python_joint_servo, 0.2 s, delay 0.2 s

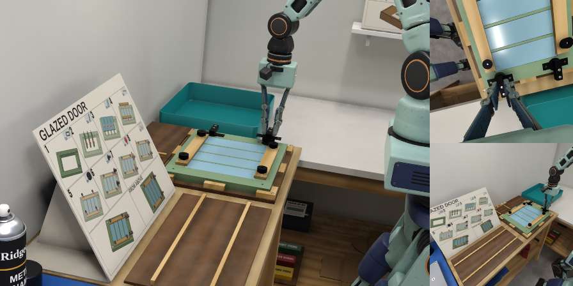R joints 47 30 21 118 -18 35 -104, 399 -208 914, 0 0 -100, 100 0 0, 15. Torso joints 393. Base. Camera 198 1592 1534, 18 -92 -35, -97 -22 9
arm.servo_j([0.823, 0.527, 0.367, 2.060, -0.321, 0.608, -1.810])
arm.gripper.move(0.015)
torso.move(0.393)
base.move(0.000, 0.000, 0.000)

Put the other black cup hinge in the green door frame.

arm.servo_j([0.815, 0.543, 0.357, 2.062, -0.330, 0.589, -1.801])
arm.gripper.move(0.008)
